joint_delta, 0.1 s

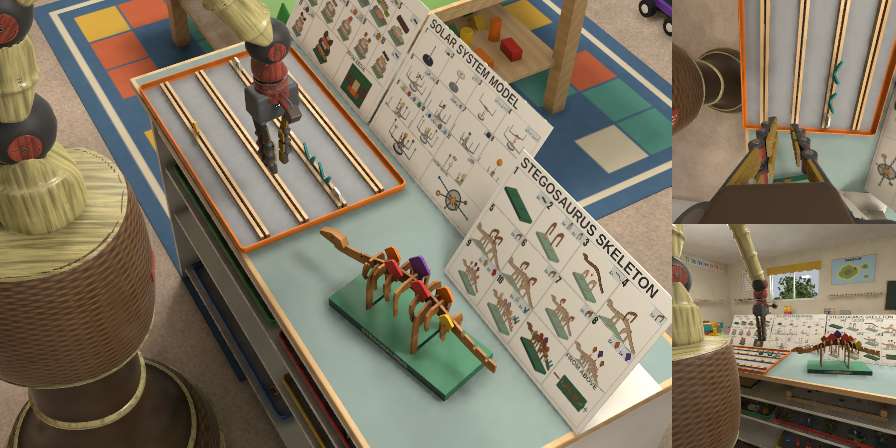R joints -20 6 36 108 -2 31 -98, 455 153 169, 0 -2 -100, 87 49 -1, 20. Torso joints 249. Camera 462 -1217 1466, 5 67 -74, 100 -9 -1

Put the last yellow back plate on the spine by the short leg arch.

R436497511511517477560500
